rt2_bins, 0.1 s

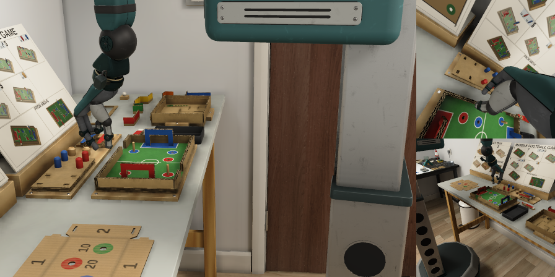R 465 -87 89, -23 -1 -97, 96 -14 -23, 10, tips 15 29 125, 16 65 125, 6 43 74. Base. Camera -64 850 463, 27 -90 -33, -96 -28 -2

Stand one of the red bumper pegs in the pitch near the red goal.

0 142 125 126 128 112 122 227 128 128 128 128 128 128 128 128 128 128 128 128
